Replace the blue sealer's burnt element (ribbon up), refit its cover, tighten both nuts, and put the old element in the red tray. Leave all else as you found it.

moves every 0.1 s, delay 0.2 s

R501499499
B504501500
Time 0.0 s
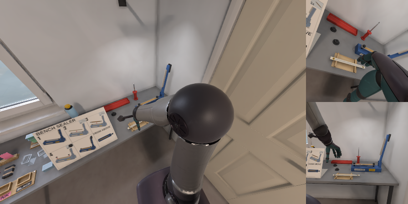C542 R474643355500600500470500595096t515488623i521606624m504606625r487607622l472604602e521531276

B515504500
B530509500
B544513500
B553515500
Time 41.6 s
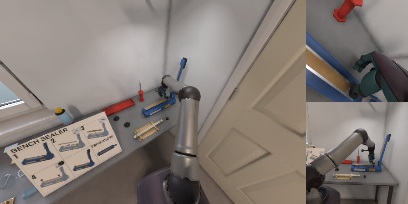C542 R527656439534594495443525578030t515529623i524573625m506574625r490540566l478539559e544573339

R520500518t495491501
R509500524t491494501
R496499524t489501500
R481499515t492505499
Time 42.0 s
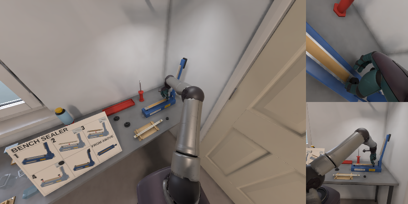C542 R533656439534594495443525578043t524516625i524573625m506574625r490540566l478539559e547574339

R475498503t496508499
R476498490t500508499e494491497
R481498480t504507500
R493499475t508504501
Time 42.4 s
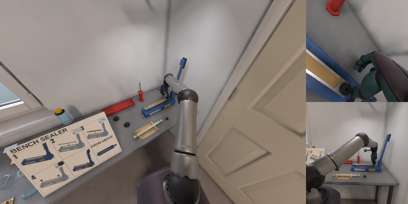C542 R530656445534594495443525578044t508515624i524573625m506574625r490540566l478539559e543580342

R506500474t509498501
R521500482t507494501
R528500489t505490502
R524500496t501490502
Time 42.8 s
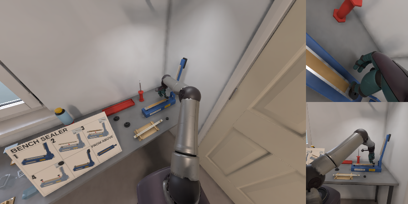C542 R527655439534594495443525578029t513530623i524573625m506574625r490540566l478539559e545573339

R514500499t498494501
Rt497499500
Rt497501499
hold
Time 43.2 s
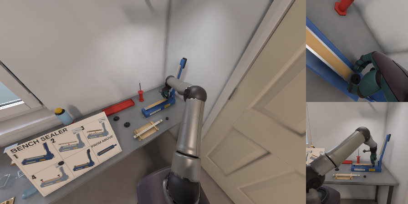C542 R534656437534594495443525578041t518518625i524573625m506574625r490540566l478539559e549571337

hold
R501497498502491504500t499501500
R502494496504482509500
R504493495505475513500
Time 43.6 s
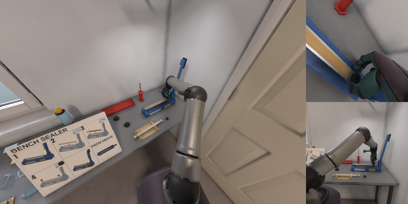C542 R534656437534594495443525578040t516519624i524573625m506574625r490540566l478539559e549572337

R504492494506472514500
R504494495506472515500
R504495495506473514500
R503497497505481511500
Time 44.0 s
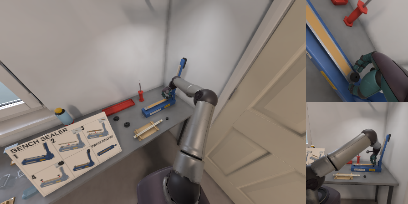C542 R534654436521597508421512560039t515520624i524573625m506574625r490540566l478539559e561575334

hold
hold
hold
hold
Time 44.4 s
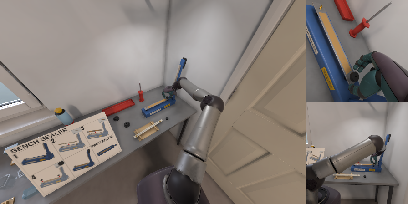C542 R535653435508598516410500543039t515520624i524573625m506574625r490540566l478539559e571583333

Rt500505500i500496500m500495500
hold
Ri500496500m500495500
Rt500504500i500496500m500495500
Rt500504500i500496500m500495500
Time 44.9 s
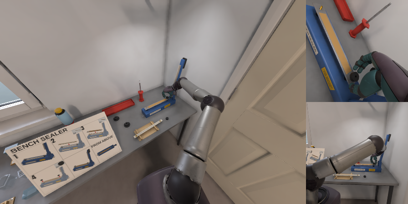C542 R535653435507598516410500543031t515524624i524570625m506570625r490540566l478539559e571583333

Rt500504500i500496500m500495500
Rt500504500i500496500m500495500
Rt500501500i500496500m500495500
Rt500499500i500496500m500500499
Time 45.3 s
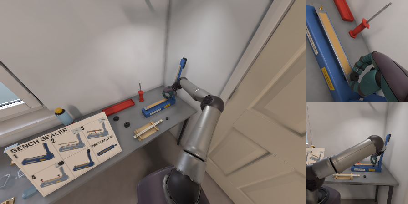C542 R535653435507598516410500543022t515528624i524565625m506564625r490540566l478539559e571583333

Rt500502499i500501500m500499499
Rt500507499i499500500m500497499
Rt501512497i499498499m500494498r500500497l501501498
R500498499t501509498m500495499
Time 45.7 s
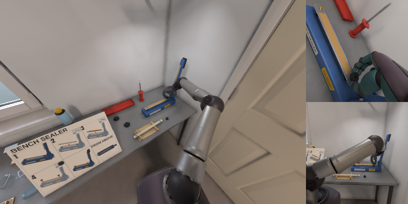C542 R535653435507598516410500543021t515527625i524563625m506563625r490540566l478539559e571583333

R500495499t500508498i500496499m500495498r500500497l501501497
R500491499m500494498r500500497
R500488499t500508498l500500498
R499487499i499496499r500500497l500500498
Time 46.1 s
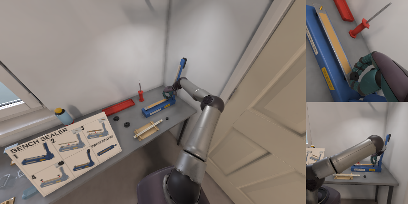C542 R535653435507598516410500543019t516529624i523564625m507563626r490540563l479540557e571583333

R499487499t500509498l500500498
R499487498r500501497l500501498
Rm499494498l500501498
Rt500510498i500496499r500501498l500501498
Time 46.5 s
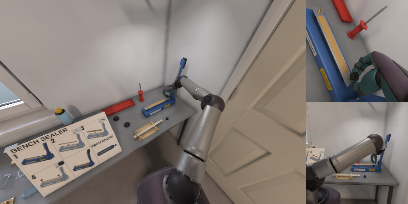C542 R535649435507598516410500543019t516529624i523564625m507563626r490540560l479540554e571581333

R500498499r500501498l500501498
Rt500510497i500495499
Rr499501499
Rt500511497r499501499
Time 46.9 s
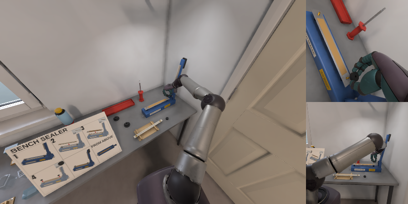C542 R535647435507598516410500543019t516529625i524563625m506562626r490542557l478542552e570580332

R505499495500501500500
R515499488500503500500
R527498478500507500500i499495498
R538497470500510500500e527481468
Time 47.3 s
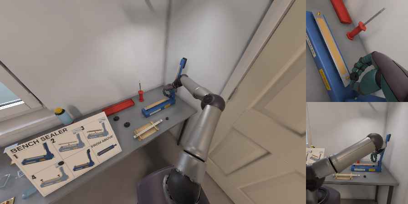C542 R535647435507598516410500543019t515529624i524563625m506562626r490543556l478542551e571580332

R545498464500512500500
R550500463500513500500
R552505465500513500500
R554511471499513500500
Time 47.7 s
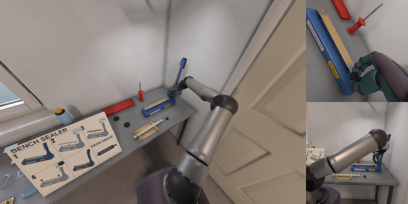C542 R546647427509598515414500551019t515529624i524563625m506562626r490543556l478542551e578574323

R551522479499513500500
R546533489499513500500
R535543495500512500500
R522548498500511499500
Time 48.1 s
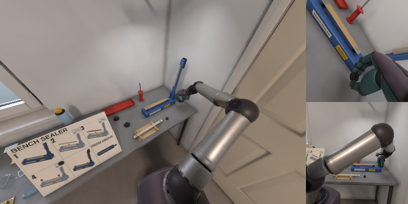C542 R563650417511599513423500564019t515529624i524563625m506562626r490543556l478542551e586570312

R511545497500510499500
R504536497500508499500
R501526498
R500518498501503500500
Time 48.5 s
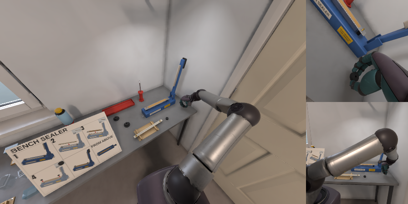C542 R573665416513599511432500573019t515529624i524563625m506562626r490543556l478542551e589576313

R500512499
hold
R499502499
hold
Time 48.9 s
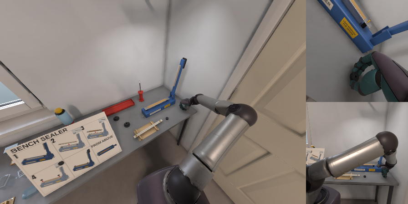C542 R573673416513599511436500577019t515529624i524563625m506562626r490543556l478542551e590578314

hold
hold
hold
hold
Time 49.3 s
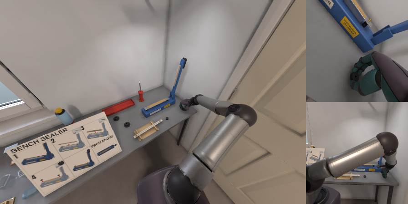C542 R573674416513598511436500577019t515529624i524563625m506562626r490543556l478542551e590578314

Rt500506499i499498500m500497499
Rt500499500i500499500m500499500
Rt500498500i500502500m500502500
Rt500496500i500504500m500504500
Rt500491500i500512500m500513500r500499502l500499501
Rt500491500i500510500r501497503l501498505
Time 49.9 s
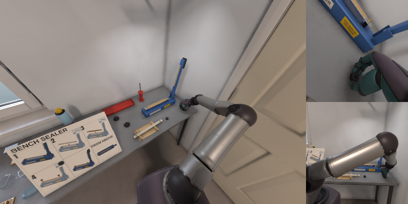C542 R573673416513599511436500577021t515527625i524564625m506563626r490543556l478542551e590578314

Rt500494500r500498506l500499503
Rr500499504l501499506
hold
Rr500500502
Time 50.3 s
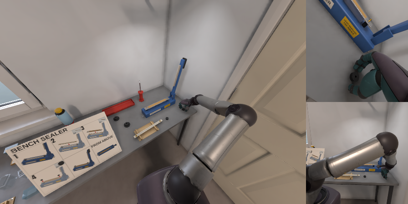C542 R573674416513599511436500577042t515519625i524575625m506575626r490540559l478540554e590578314

R500493499r500500502
R500482499r500500502l500499501
R500470499r500500502
R499462499r500500502
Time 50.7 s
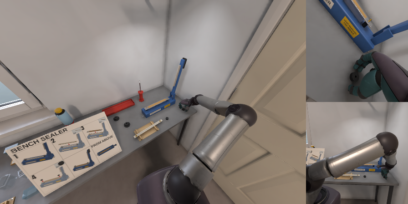C542 R573673416513599511436500577043t515518625i524575625m506576626r490540563l479540558e590578314

R499459499r500500502
R499458499
R500462499
R500468499
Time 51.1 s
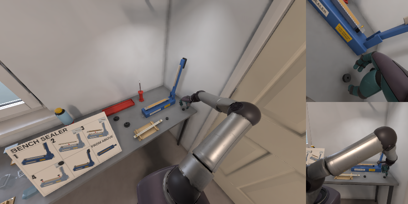C542 R573663416513598511436500577043t515518625i524575625m506576626r490540565l478539559e588573312

R500477499
hold
hold
hold
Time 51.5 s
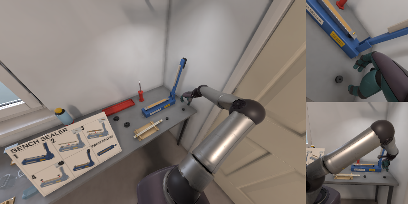C542 R573652416513598511436500577043t515518625i524575625m506576626r490540566l478539559e586567309

hold
Ri500502501m500499499
Rt500493501i498509502m499490495
Rt500482501i495520501m499477480
Rt500475499i495525498m500471461
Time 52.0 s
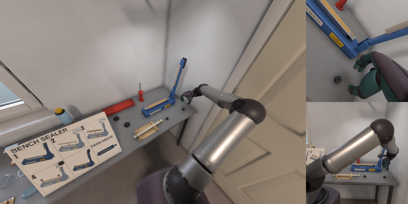C542 R573651416513599511436500577043t515518625i524577626m506575625r490540566l478539559e585567309

Rt500477497i494520496m501480457
Rm501491475
Ri497504499m501499489
Rm500500496
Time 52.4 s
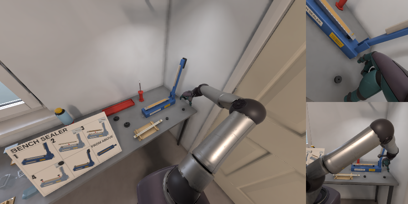C542 R573651416513599511436500577067t515491624i517603624m506544581r490540566l478539559e585567309

hold
Rm500500498
R494499500t500515502i500490502
R482499501499501501500t500517500i500489502
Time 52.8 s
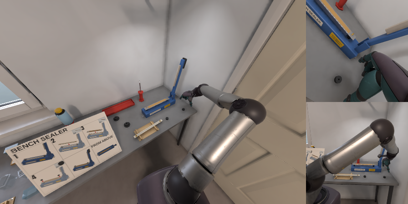C542 R573651416513599511436500577072t515488623i515606624m506544575r490540566l478539559e585567309

R466500502499501502500t500516497i500487501
R450500503498502504500t500511490i499489493
R440501503499503505500t501511484i500490489
R433501504498503505500t501509486i501489483
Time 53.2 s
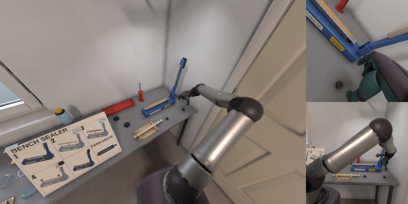C542 R567651416512599510437500577047t515506622i515591626m506544574r490540566l478539559e583566310

R431501504498503505500t500505492i501491488
R429501505498503505500t500503497i500497493
R429501504498503505500i500500499
R430502504498503505500i500499500
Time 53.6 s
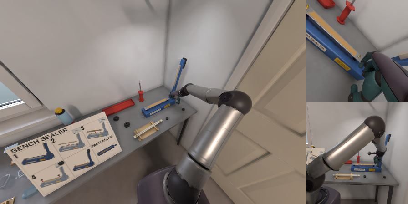C542 R545652418506600507439498579029t516516607i516577608m506544574r490540566l478539559e575562315

R434501503498503505500
R442502503499503505500
R454501502499503504500
R468500502
